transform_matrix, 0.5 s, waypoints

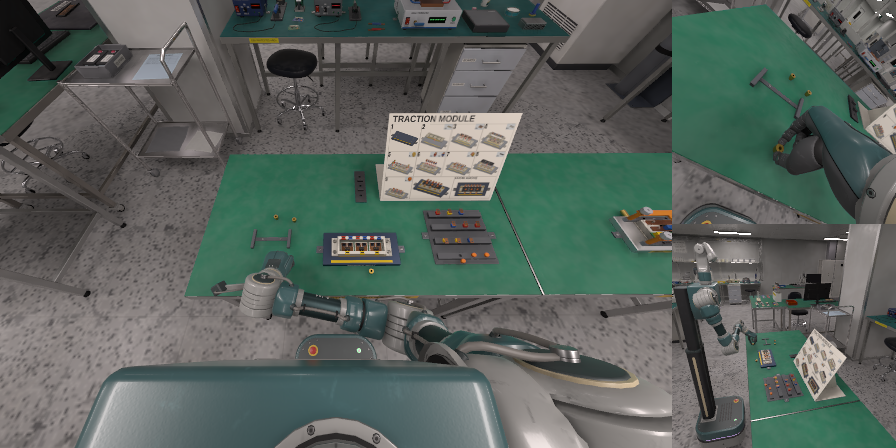R 329 175 20, 1 1 -100, 100 1 1, 3, tips 15 34 125, 16 59 126, 6 44 70, -10 40 62, -21 40 56. Base. Head 0 60. Camera 118 -1 690, 50 0 -87, 0 -100 0
matrix: -0.011 1.000 0.012 0.329 1.000 0.011 0.007 0.175 0.007 0.012 -1.000 0.020; gripper: 0.003; thumb: 0.015 0.034 0.125; index: 0.016 0.059 0.126; middle: 0.006 0.044 0.070; ring: -0.010 0.040 0.062; little: -0.021 0.040 0.056
base: 0.000 0.000 0.000
head: 0.002 1.050

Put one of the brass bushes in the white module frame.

matrix: -0.011 1.000 0.011 0.330 1.000 0.011 0.007 0.175 0.006 0.012 -1.000 0.044; gripper: 0.001; thumb: 0.016 0.040 0.124; index: 0.017 0.053 0.125; middle: 0.006 0.043 0.069; ring: -0.010 0.041 0.061
